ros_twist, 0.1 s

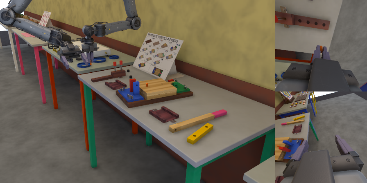R 415 -250 1050, 89 1 -46, 1 -100 -1, 94. L 39 -23 946, 0 0 -100, -3 -100 0, 10. Base. Camera 1625 -665 1407, -78 50 -38, 55 84 0

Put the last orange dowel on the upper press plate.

right_twist: {linear: {x: 0.000, y: 0.000, z: 0.000}, angular: {x: 0.00, y: 0.00, z: 0.00}}
right_gripper: {position: 0.094}
left_twist: {linear: {x: 0.207, y: 0.094, z: 0.018}, angular: {x: 0.00, y: 0.02, z: -0.27}}
left_gripper: {position: 0.000}
cmd_vel: {linear: {x: 0.000, y: 0.000}, angular: {z: 0.00}}
